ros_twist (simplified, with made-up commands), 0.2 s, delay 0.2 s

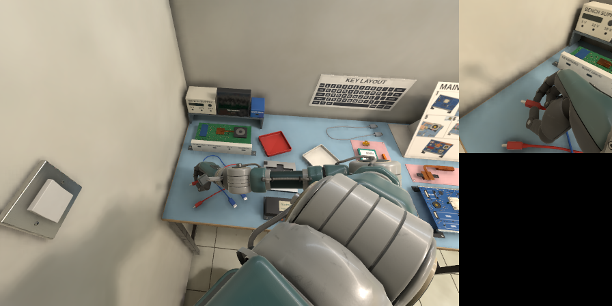R 433 -189 47, 24 49 -84, 92 -38 4, 1, tips 18 34 106, 19 56 109, 6 44 66, -10 41 59, -21 41 53. Base. Head -42 55. Camera 105 -53 719, 42 -38 -82, -67 -74 0

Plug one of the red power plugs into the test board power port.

twist: {linear: {x: -0.006, y: -0.057, z: 0.027}, angular: {x: -0.02, y: 0.04, z: -0.70}}
gripper: {position: 0.000}
thumb: {thumb_x: 0.004, thumb_y: 0.000, thumb_z: -0.005}
index: {index_x: 0.000, index_y: 0.000, index_z: 0.000}
middle: {middle_x: 0.000, middle_y: 0.001, middle_z: -0.009}
ring: {ring_x: 0.004, ring_y: 0.003, ring_z: -0.007}
little: {little_x: 0.000, little_y: 0.000, little_z: 0.000}
cmd_vel: {linear: {x: 0.000, y: 0.000}, angular: {z: 0.00}}
head: {pan: 0.00, tilt: 0.00}
